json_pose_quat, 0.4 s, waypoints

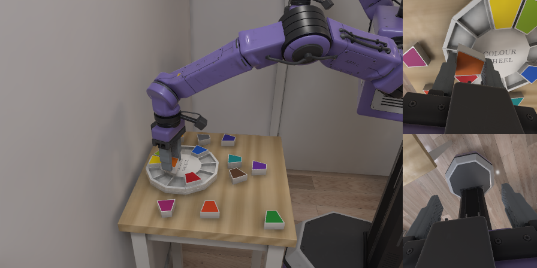R 355 -55 293, 0 0 -100, 0 -100 0, 94. L 573 456 76, -1 0 -100, -1 -100 0, 41. Camera 204 1088 606, 34 -78 -52, -92 -40 -1
{"right": {"position": [0.355, -0.055, 0.293], "rotation": [0.000, -1.000, 0.001, -0.001], "gripper": 0.094}, "left": {"position": [0.573, 0.456, 0.076], "rotation": [0.001, 1.000, -0.007, -0.003], "gripper": 0.041}}

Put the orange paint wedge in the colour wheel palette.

{"left": {"position": [0.587, 0.472, 0.066], "rotation": [-0.001, 0.993, -0.121, 0.001], "gripper": 0.028}}
